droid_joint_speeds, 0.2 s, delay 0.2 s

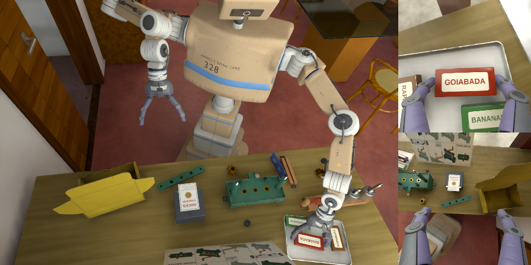R joints 133 25 -102 103 -68 17 -126, 457 -123 361, 41 23 -88, 50 -87 0, 126, tips 0 -74 146, 0 74 147. L joints 86 46 -129 50 -28 11 -150, 552 546 19, 44 7 -89, 16 -99 0, 113, tips 0 66 146, 0 -64 146. Torso joints 533. Base. Camera 907 153 1047, -54 -17 -82, -36 93 5

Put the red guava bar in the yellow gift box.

[0.00, 0.00, 0.00, 0.00, 0.00, 0.00, 0.00, 0.00, 0.000, 0.000, 0.000, 0.000, 0.000, 0.000, 0.06, 0.03, -0.01, 0.06, -0.04, -0.01, -0.01, 0.25, 0.000, -0.006, -0.003, 0.000, 0.009, 0.000, 0.000, 0.000, 0.000, 0.00]
